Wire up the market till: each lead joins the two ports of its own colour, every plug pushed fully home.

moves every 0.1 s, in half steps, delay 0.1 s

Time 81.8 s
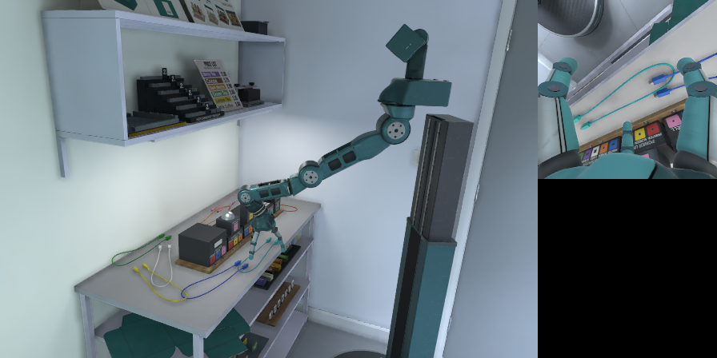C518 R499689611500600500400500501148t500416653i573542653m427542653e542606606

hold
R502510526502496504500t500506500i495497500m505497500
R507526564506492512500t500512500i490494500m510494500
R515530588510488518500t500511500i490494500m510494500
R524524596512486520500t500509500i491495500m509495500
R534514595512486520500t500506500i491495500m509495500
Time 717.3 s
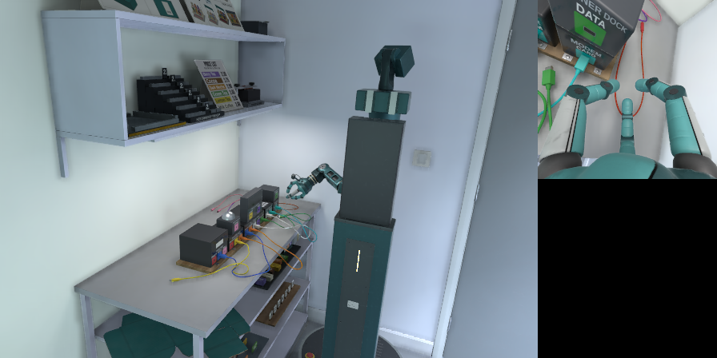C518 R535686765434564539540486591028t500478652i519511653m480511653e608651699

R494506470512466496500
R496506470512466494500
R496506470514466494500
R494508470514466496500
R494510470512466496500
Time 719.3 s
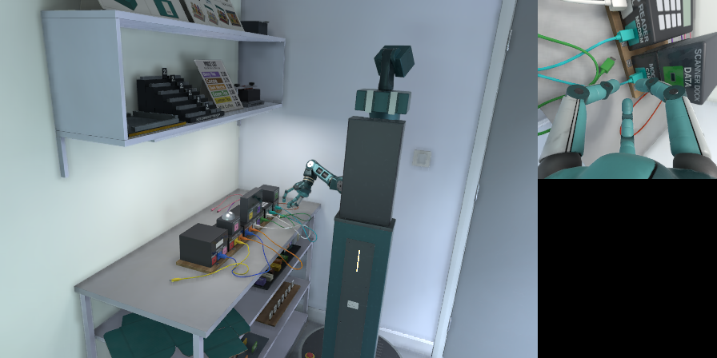C518 R532691748435576509472465589028t500478652i519511653m480511653e600647703

R480500484500500504500
R461502467500500506500
R453504461502500508500
R457506463502500508500
R474520478
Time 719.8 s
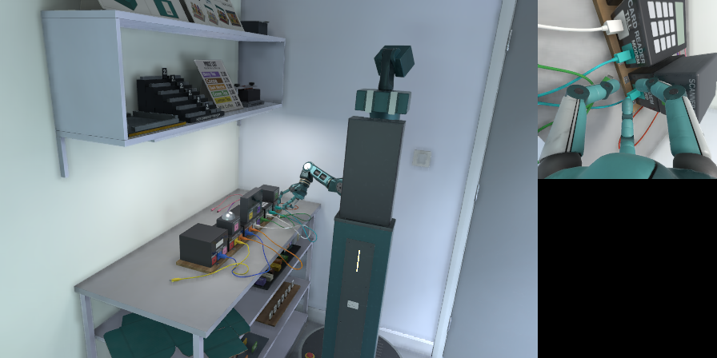C518 R523691741432572510474463589028t500478652i519511653m480511653e599648700

R494534492
R508540500
R516540500
R520532500
R518524500500500500500
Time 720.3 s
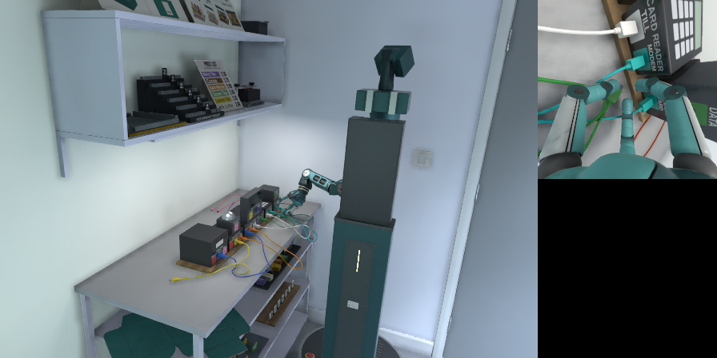C518 R523700740431572510474463589028t500478652i519511653m481511652e599649698

R510516500
R504514500
hold
hold
hold
R502510502496494504500m496502502
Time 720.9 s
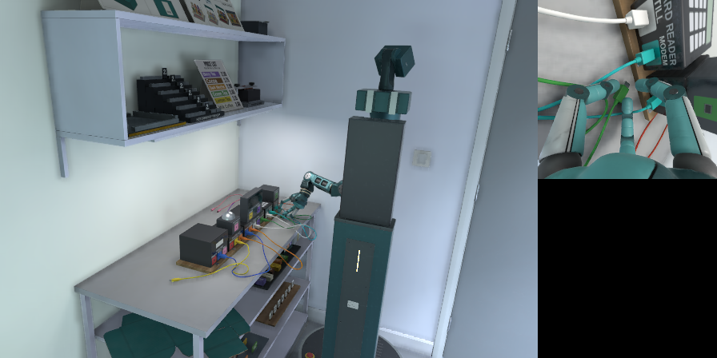C518 R525703740430571511474462589026t500478652i519511653m483510651e601650698

R504512506496488510500
R506512508496488512500m495503503
R504512508494488512500m493504503
hold
R502504502498498502500m494504502
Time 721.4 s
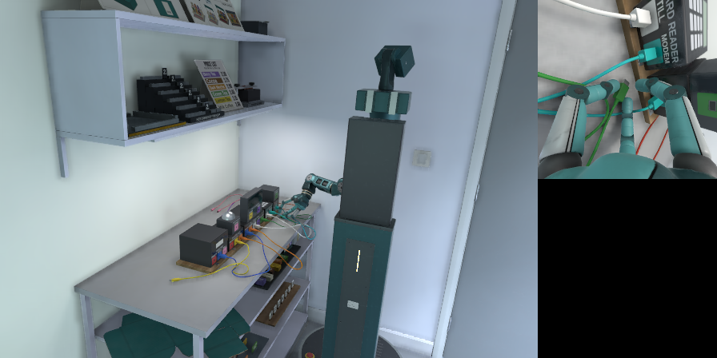C518 R526704741424565502470462587026t500478652i519511653m483510652e600648702

hold
Rt500504500i495497500m502499501
Rm503498500
R502504500t500505500i495497500m504498500
R502504500t500501500i498499499
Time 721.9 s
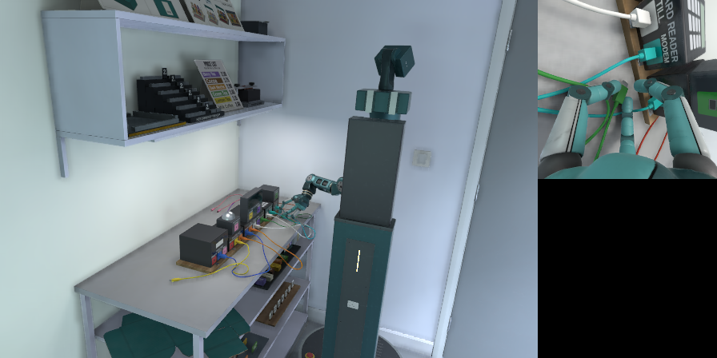C518 R526705741423564501469462587021t500481652i516509653m485509652e600647702

Rt500505498i494496497m506497497
Rt500509496i490494494m511494494
Rt500510496i490494495m512493494
Rm511494495
hold
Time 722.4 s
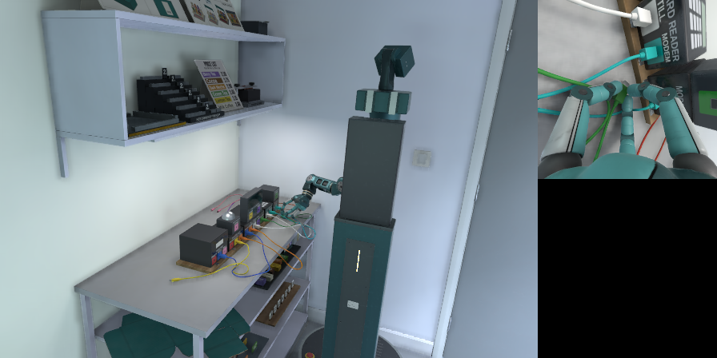C518 R526705741423564501469462587009t500483652i505503648m487508652e600647703

R502504500
hold
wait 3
R502500500
R502496500
R500486500
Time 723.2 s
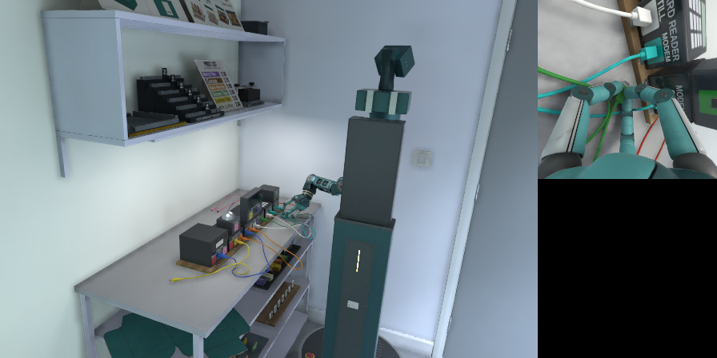C518 R526705741423564501469462587007t500483653i503502647m487508652e601648702

R498474500
R498462500
R500450500
R500458500
R500480500
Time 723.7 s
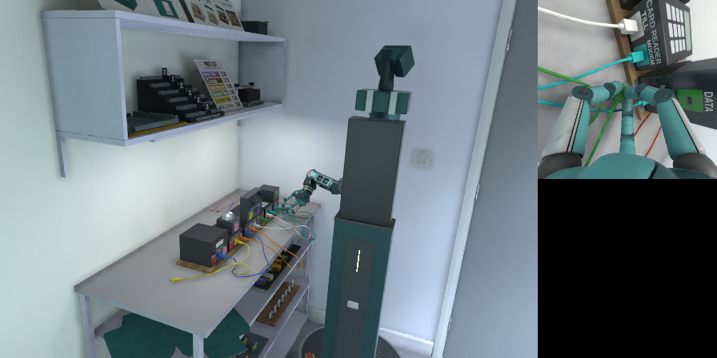C518 R526697741424565501469462587007t500483653i503502647m487508652e601648701

hold
hold
R500478502500514500500
R502460502500530498500
R504462500500534496500
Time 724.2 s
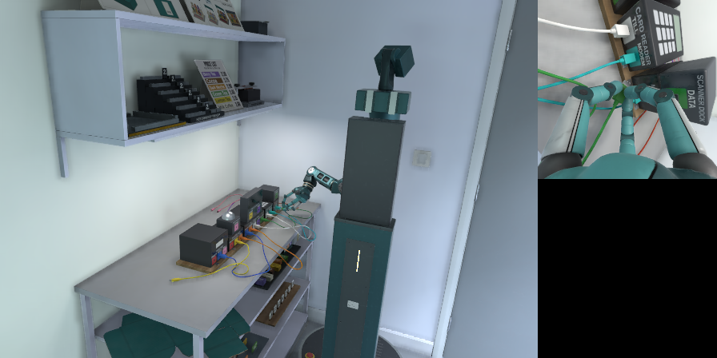C518 R526692742424564504473462589007t500483653i503502647m487508652e602649700

R504472500500534498500
R502480504498534498500
R504484506498534498500
R504486508500534498500
R502486506500534496500
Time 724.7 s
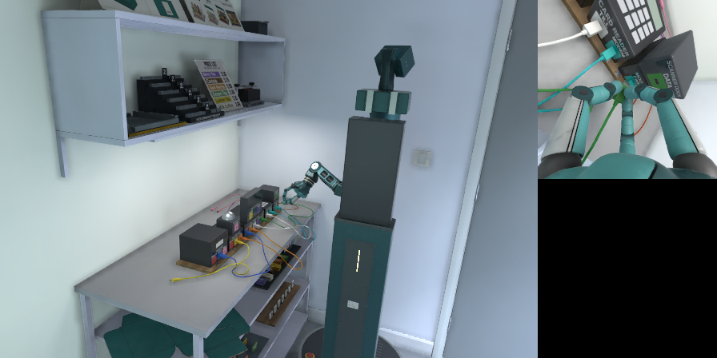C518 R528685743431567528502463593007t500483653i503502647m487508652e606653692

R502484506498534496500
R500484508500534498500
R496486510500536498500
R488486514500534498500
R476486520500534498500
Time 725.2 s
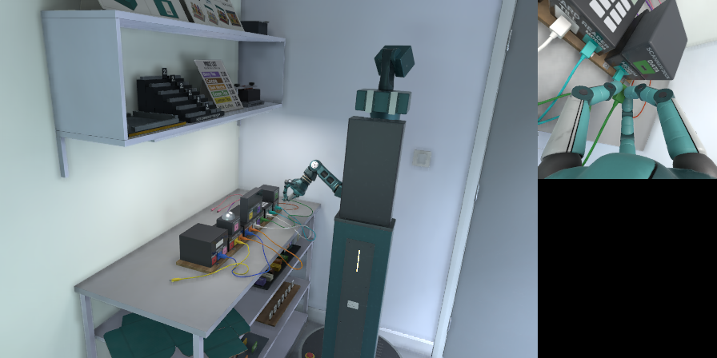C518 R528681746446569548531463588007t500483653i503502647m487508652e606654687

R470486522498532498500
R480492512498520498500
hold
hold
R502500500
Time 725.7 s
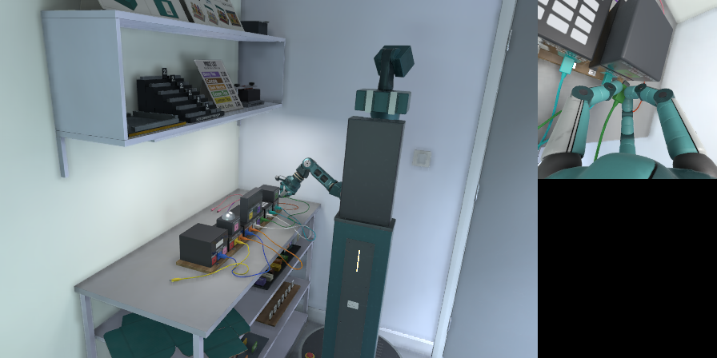C518 R523678750459571558549463579007t500483653i503502647m487508652e601653688

hold
R496500502
R488502504496496500500
R484502506494494500500
R488500506
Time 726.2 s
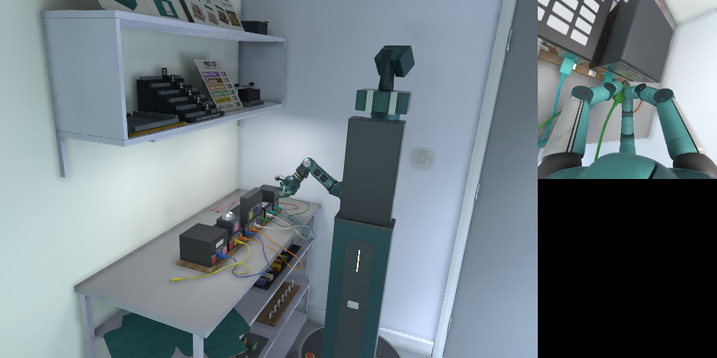C518 R522678751458571557548464580007t500483653i503502647m487508652e600652689

R492500502
R494498500
hold
R498500498
R498500498500496500500
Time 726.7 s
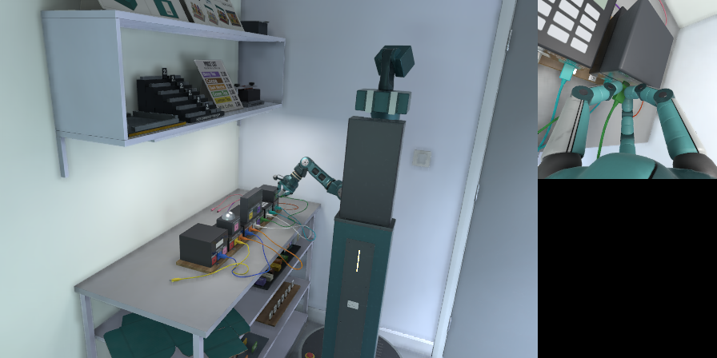C518 R520678751458572555547465581007t500483653i503502647m487508652e598651691

R498502502502488502500
R500502504502480506500
R502502506504478506500
R502502506504478506500
R500504506502476506500
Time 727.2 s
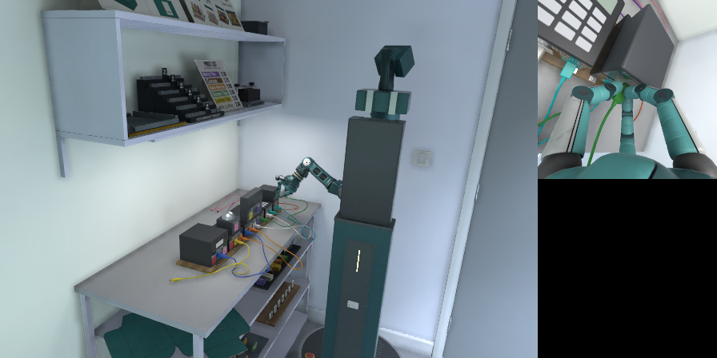C518 R519679752449570550537465586007t500483652i503502647m487507652e600651692

R500502506502480504500
R500502504502490502500
R498500502
hold
hold
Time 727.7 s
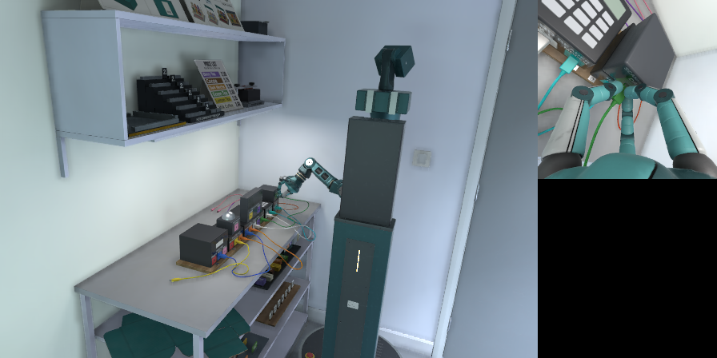C518 R520679752440567544526465590007t500483652i503502647m487507652e600651694

hold
hold
R496502502t500511495i498499499m513493493
R496504502t500516492i492495495m519489488
R496502502494500502500m520489488
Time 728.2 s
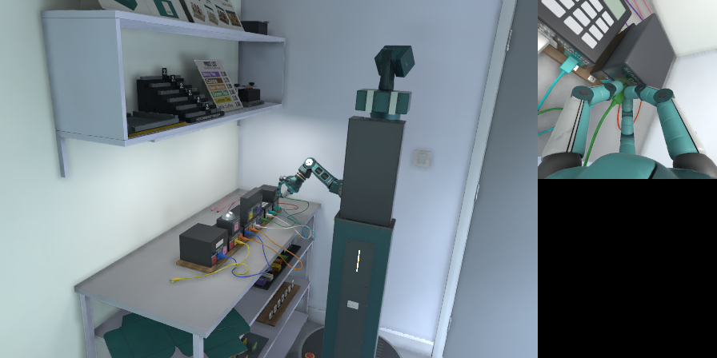C518 R520679752440567544526465590006t500483652i502501646m487507652e600651694

R494498502488500504500t500516492
R496496504
R496496504
R496500504506500498500
R496504504514502496500
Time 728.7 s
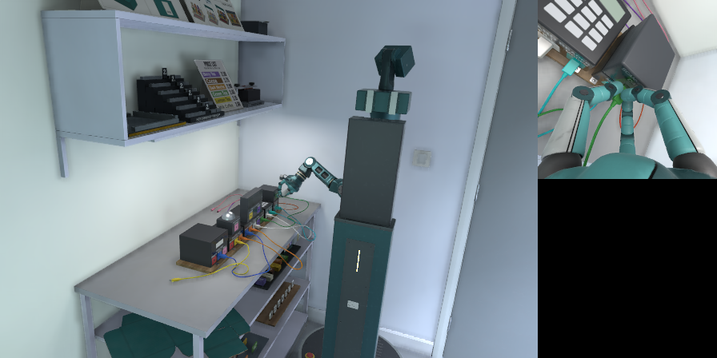C518 R519679753439568540526470592005t500484652i498499644m487507652e600650696

R494506502516502494500i498499499
R492506500514500494500
R490502500
R490500502498502500500
R492496506490502504500
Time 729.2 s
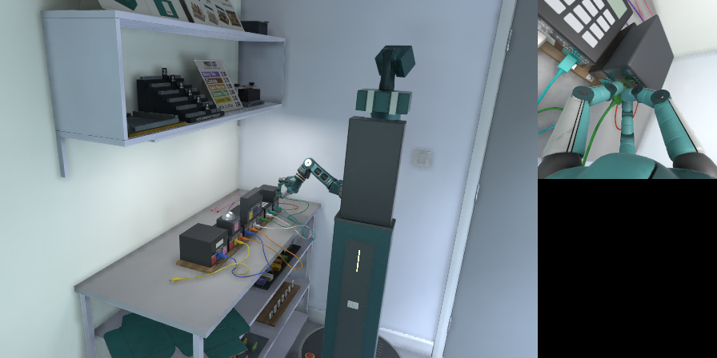C518 R519679752442566547525459588005t500484652i498499644m487507652e600651693

R494496508488500506500
R494500508
R494504506
R494504506502500500500
hold
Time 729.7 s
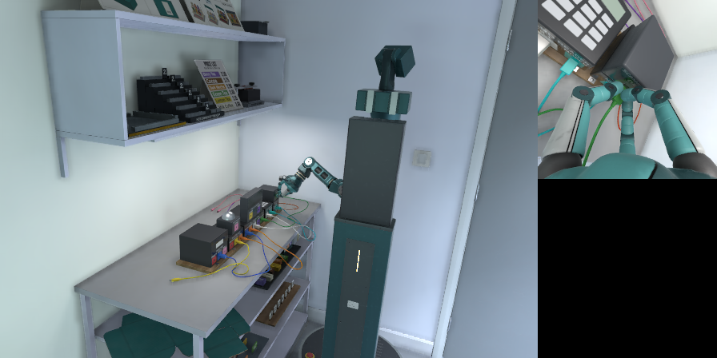C518 R519679752440568543526466590005t500484652i498499644m487507652e600650695

hold
hold
R496502506502488502500i498500499m519487488
R498502508502476502500i498500499m519487488
R496502508500482500500i498500499m519487488
